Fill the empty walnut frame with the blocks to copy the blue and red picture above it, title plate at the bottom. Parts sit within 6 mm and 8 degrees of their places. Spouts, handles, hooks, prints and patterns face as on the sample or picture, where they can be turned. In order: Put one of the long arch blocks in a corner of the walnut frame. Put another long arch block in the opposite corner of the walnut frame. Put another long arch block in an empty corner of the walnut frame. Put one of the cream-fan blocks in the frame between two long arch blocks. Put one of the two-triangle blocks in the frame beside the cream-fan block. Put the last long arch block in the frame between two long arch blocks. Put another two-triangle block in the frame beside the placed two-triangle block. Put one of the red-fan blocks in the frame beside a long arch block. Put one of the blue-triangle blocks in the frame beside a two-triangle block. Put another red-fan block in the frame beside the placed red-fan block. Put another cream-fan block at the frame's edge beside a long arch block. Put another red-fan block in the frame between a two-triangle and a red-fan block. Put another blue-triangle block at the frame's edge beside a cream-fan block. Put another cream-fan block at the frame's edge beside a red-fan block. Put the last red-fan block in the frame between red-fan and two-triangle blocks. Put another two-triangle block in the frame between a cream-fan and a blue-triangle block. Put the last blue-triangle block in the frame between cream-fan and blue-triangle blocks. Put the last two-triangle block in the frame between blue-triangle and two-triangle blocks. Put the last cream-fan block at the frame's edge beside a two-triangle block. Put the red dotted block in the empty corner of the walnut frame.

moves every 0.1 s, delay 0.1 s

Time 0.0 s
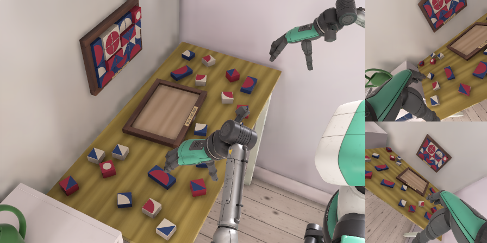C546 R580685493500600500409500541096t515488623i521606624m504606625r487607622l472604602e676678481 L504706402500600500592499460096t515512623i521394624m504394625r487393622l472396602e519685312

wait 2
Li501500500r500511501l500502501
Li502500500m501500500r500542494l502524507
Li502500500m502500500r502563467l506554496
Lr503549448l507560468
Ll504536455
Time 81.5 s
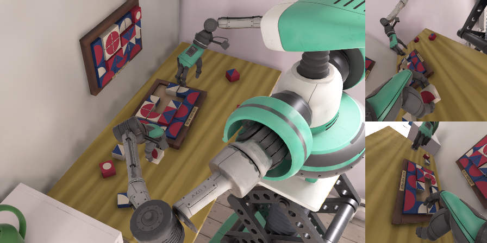C546 R506746545501600501427502431057t515511625i524582626m506583625r490540566l479539560e603687550 L475743452500600499453499412039t515482624i524428626m506428625r490459557l479460552e482688352

R541503522500465499500 L502495561500497500500
R541503522500465499500e497495501 L502497561501497501500t500486498r499499499l500499499
R542502522500465499500e497494501 L502500561501497501500
R542503522500465499500e497496501 L502502561501496500500
R542504521500465498500e498497501 L502503560501496500500
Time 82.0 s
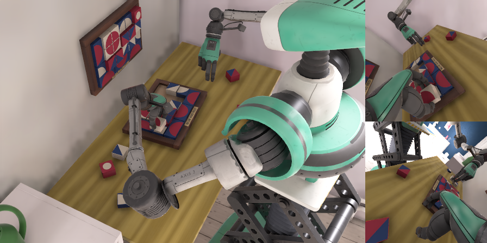C546 R531747557500600501489501401057t515511625i524582626m506583625r490540566l479539560e604685550 L476741488500600499459499409039t515482624i524428626m506428625r490458556l478458551e475701389

R539504520500467498500 L502503556
R534503518500471499500 L501503549501498501500
R525503513500479499500 L501505536501498501500
R517502508500486499500 L501505522
L500504509
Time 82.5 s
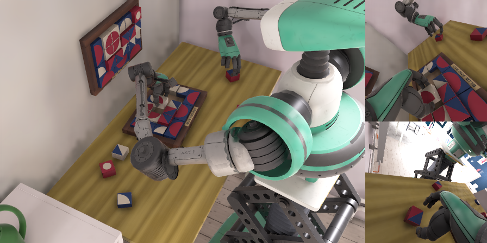C546 R548749566500600500538500407057t515511625i524582626m506583625r490540566l479539560e606684551 L477743514500600499463499407039t515482624i524428626m506428625r490458556l478458551e478701411

R502499501500498499500
L499500500
L500500500500499500500
hold
Lt502486497i499507498r500499500
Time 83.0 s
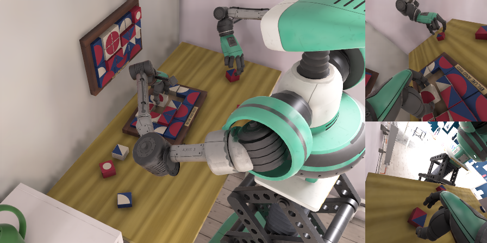C546 R549749567501600500542499409057t515511625i524582626m506583625r490540566l479539560e605684551 L477744515500600500463500407039t515482624i524428626m506428625r490458556l478458551e479701412

hold
L500502499500501500500
L501505499499501499500
L501513499
L501520500
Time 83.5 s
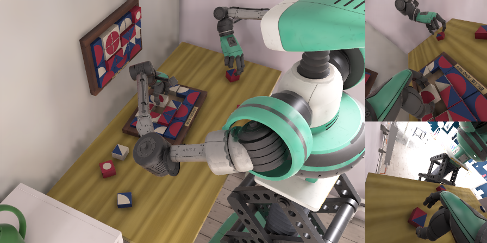C546 R549749567501600500541499409057t515511625i524582626m506583625r490540566l479539560e605684551 L477745515501600499463499407038t515482624i524428625m506428625r490457556l478458551e479701412

L500520500
L500513500
L500506499
hold
hold
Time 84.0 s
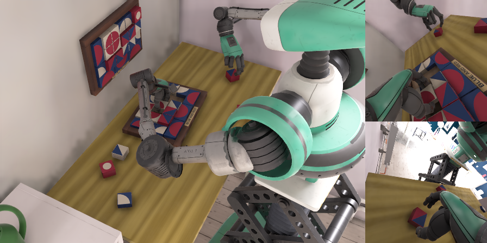C546 R549749567501600500541499409057t515511625i524582626m506583625r490540566l479539560e605684551 L478753515501600499463499407038t515482624i524428625m506428625r490457556l478458551e481704412

hold
hold
R501508499t500502500i500497500m500497500 L500501500t501490499i499505499m500505499
R501515499501500500500t500505500i500495500m500495500 Lt500497500i500502500m500502500
R501516499i500495500m500495500 Lt500501500i500499500m500499500
R500512499t500504500i500495500m500495500 L500499501499500501500t500501500
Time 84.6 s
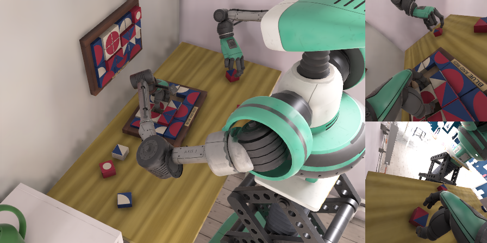C546 R549752566501600501541500409052t515513625i524580626m506580625r490540566l479539560e605685551 L477753515501600499463499407040t515483624i524428625m506428626r490457556l478458551e481704412

R500507499t500504500i500495500m500495500 L501497501494500502500t500501500i500498500m500498500
Rt500504500i500494500m500495500 L501495502490500504500t500502500i500497500m500497500
Rt500505500i500494500m500495500 L501494502489500504500t500505500i500494500m500493500r500501501l500501501
Rt500500499i500499500m500499500 L500495499491500504500t500505500i500493500m500492500r500500503l501503503
R500498500t500506499i499498499m500498499l500500499 L498497493495500502500t500503500r500501504l501503504
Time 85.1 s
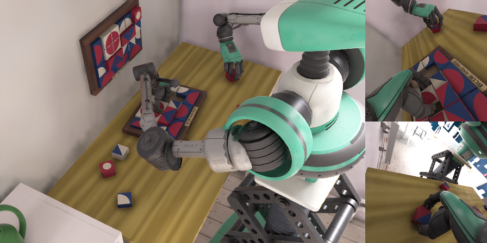C546 R549755566501600501542500409040t515517625i524572626m506573626r490540566l479539560e605686550 L477752515496599485463485408050t515487624i524422625m506422626r490458557l478459551e481700419

R499496500t501511498i499496499m500496499r500500497l500500497 L495498487498500501500i500497500r500503505l501501505
R495491497500501501500t501515498i499494499m500494498l501500497 L494499485r500503504l500500503
R489487493500503501500t501513498r500500497 L495500486r500502504l501501503
R481484488500507500500t501513498i499492499m500493498r500500497l501501498 L497500491r500500502l500500502
R472483482500510500500l501501498e487496501 L499500496r500500502
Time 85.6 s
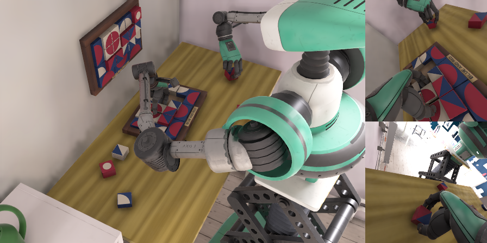C546 R547752565501600501540501408039t515519624i524573625m507573625r490540563l479539557e605686550 L475751509494598482464481409056t515489624i524418625m507418626r490461563l478461557e479700414

R466484479500511500500r500500497l500500498 L499499499l500500501
R463485477500512500500r500500497l500500498 L500497500r500499502l501500501
R462487476499513500500 L501492501504500498500
R461490476499513500500r500501498l500501498 L500488500507500497500e496499489
R461492476500513500500 L496488493507500498500
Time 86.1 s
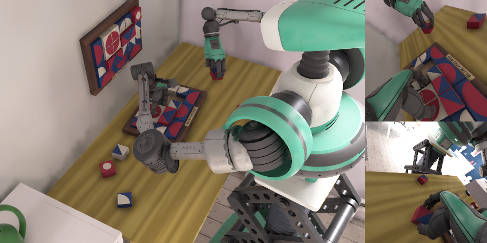C546 R527744553501600501517500402039t515519624i524572626m507572625r490540559l479540553e594686549 L475749508496599486463485408056t515489624i524418625m507418626r490460566l479461559e478700411

R462494475500513500500 L490489485506500498500
R462495476500513501500m499494498r499501499l500501499e480500495 L483492473505500498500
R461496476500513501500e480499494 L476494462505500498500
R461497476500514501500e479500492 L470497453505499499500
R461498475500513500500r500501499 L466498448504499499500
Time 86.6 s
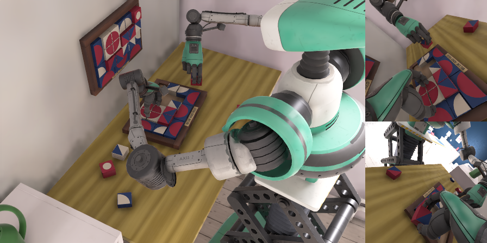C546 R508742541502600501496501400039t515519624i523572626m506572625r490541557l478542551e584686546 L468745498499600495463495407056t515489624i524418625m507418626r490460566l479461559e475700398

R462499476501513501500 L466502447
R463500477501513501500 L467508448501500499500
R465501479500512501500 L469509453
R469502481500510501500 L472509458
R477506486500508501500 L480509469
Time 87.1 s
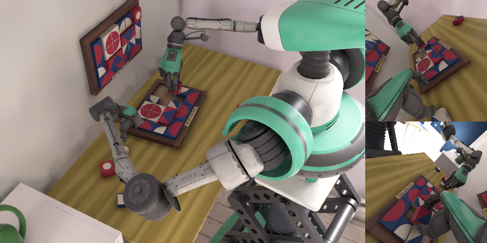C546 R488742529502600501472501404039t515519624i523572626m506572625r490542556l478542551e572687540 L451747471500600500464500407056t515489624i524418625m507418626r490460566l479461559e476698375

R486509491500505500500 L487508480499499500500
R494507496t500514498r500501499 L494504491
R498502499500501501500
hold
hold
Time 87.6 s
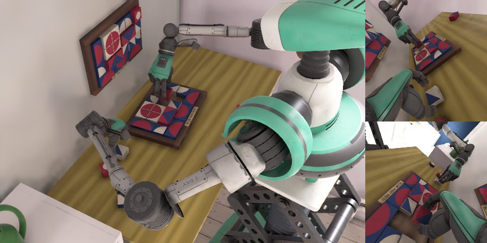C546 R480745524501600501464501407039t515519625i523572626m506572625r490543556l478542551e567688536 L444750461500600500465500406056t515489624i524418625m507418626r490460566l479461559e477698371

R501503500500500499500
R501507500
R500513500500500499500
R500516500
R501515500e498503498
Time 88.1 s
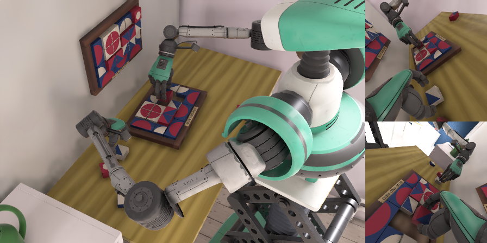C546 R481749524502600501464501407039t515519625i523572626m506572625r490543556l478542551e566690535 L444750461500600500465499406056t515489624i524418625m507418626r490460566l479461559e477698371

R501510500500500500500e499501499
R500505500e499501499
Le498497499
hold
hold
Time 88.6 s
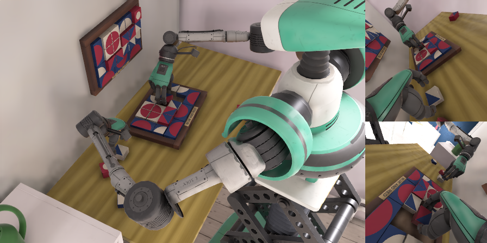C546 R481753524503600501464501407039t515519625i523572626m506572625r490543556l478542551e565691534 L444750461500600499465499407056t515489624i524418625m507418626r490460566l479461559e477697370

hold
hold
Rt500507499i500496499m500497499 L501507500t500495500i500505500m500505500
R500501500t499500500i500499500m500499500 L501514501500500499500
Rt500499500i500501500m500501500 L501516501t500495500i500505500m500506500
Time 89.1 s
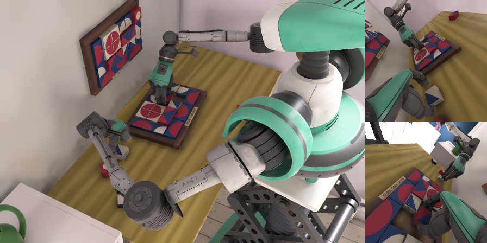C546 R481752525502600501464502407039t515518625i524572626m506573625r490543556l478542551e565691535 L444752462500600500465500406051t515487624i524421625m506420626r490460566l479461559e477697370

R500500500499500500500t500499500i500502500m500502500 L500513500t500496500i500505500m500506500
R501497500497500501500t500499500i500503500m500503500 L500507499t500496500i500505500m500506500
R501495501495500502500t500498500i500503500m500503500 L500502500t500496500i500505500m500506500
R501495501494500502500t501493500i500509500m500507500r500498504l500498502 Lt500501500i500502500m500501500
R500497499495500502500t501495500i500507500l501497503 Lt500495500m500502499r500500499
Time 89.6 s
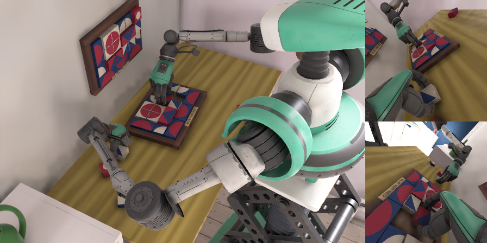C546 R481751525501600496464496407046t514515625i524576626m506576625r490543556l478542551e566691535 L444756462501600500465500406041t515483625i524427626m507428626r490460566l479461559e478699372

R498498493497500501500m500505500r500498507l501498505 L500498500t500489498i499503499m500504498r500500497l500500498
R496499489m500502500 L501495500t501485498i499505499m500506498
R495500488r500500504l500500503 L503483504500497500500t501487498r500500497l501500497
R496500489r500500502 L505473508500494500500t501487498i499507499m499508498r500500497
R498499493t500501500r500500502l500500502 L510475515500490500500r500500497l501499498
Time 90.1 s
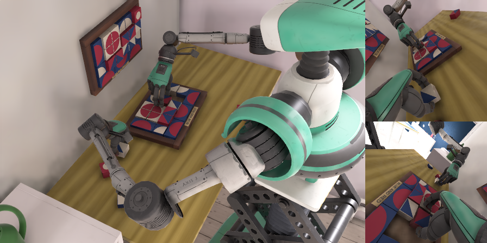C546 R479751520499600492464492407057t515510625i524582626m506582625r490540564l479539557e565693534 L445752463501600500467500405039t515481624i524427625m507427625r490460563l479461556e477698371

R499499497r500500502 L515483521500486500500r500500497l500500498
Rl500500502 L518488527500482500500
R500497501 L520490529500480500500i500507499r500499497l500500498
R501493502502500500500 L521491530500480500500
R502489503504500499500 L521491530500480500500
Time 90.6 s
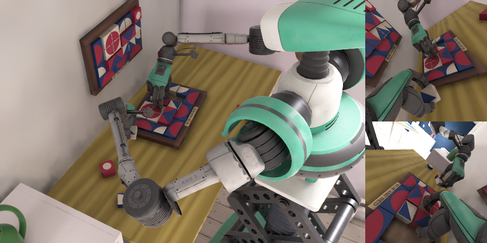C546 R478750519499600492464492407056t515511625i524582626m506582625r490540566l478539560e565693533 L454744475501600499497499400039t515481625i524428625m506428625r490459558l479460553e477697372

R506489508504502499500 L520492530501479500500t500486497m500507498r500499498l500499499
R511490513503504499500 L521494530500479500500
R519491524502507499500e523493518 L521496531500479500500e500507527
R526491534502509499500e531492521 L521498531500479501500r499499499l500499499
R532491543502511500500e538493522 L520499530500479501500
